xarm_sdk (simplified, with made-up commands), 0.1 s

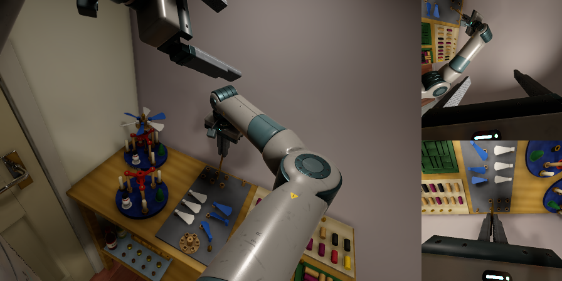R 736 26 1046, 24 0 -97, -2 100 0, 7. L 518 -39 1504, 87 -20 -44, 46 64 61, 128. Base. Camera 163 -259 1610, 66 40 -63, 60 -79 12
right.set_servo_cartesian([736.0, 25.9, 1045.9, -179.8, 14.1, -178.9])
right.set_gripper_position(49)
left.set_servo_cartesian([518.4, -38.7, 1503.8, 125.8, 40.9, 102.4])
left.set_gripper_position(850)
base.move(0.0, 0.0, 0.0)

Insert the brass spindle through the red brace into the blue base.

right.set_servo_cartesian([683.9, 73.0, 1067.8, -179.8, 14.1, -176.4])
right.set_gripper_position(0)
left.set_servo_cartesian([518.3, -38.9, 1503.9, 125.9, 40.9, 102.5])
base.move(0.0, -0.1, 0.0)
